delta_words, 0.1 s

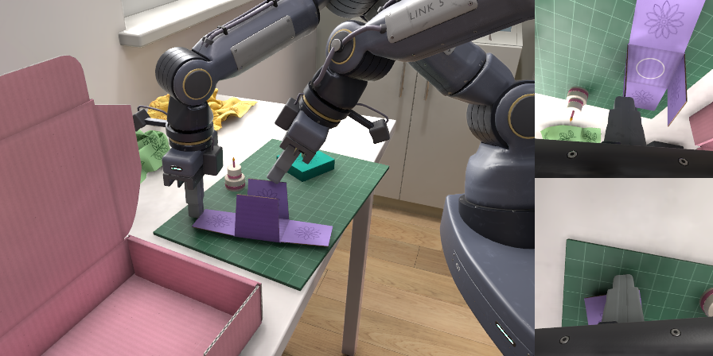R -126 435 641, -4 100 1, 25 0 97, 0. L 6 365 631, -49 86 13, -24 1 -97, 0. Base. Camera 1236, -1 51 86, 100 2 0

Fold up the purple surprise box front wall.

R right 6 up 14 near 1 tipnear 1 ccw 1 tipright 3 L left 1 down 5 near 1 tipaway 0 open 1 B500500500
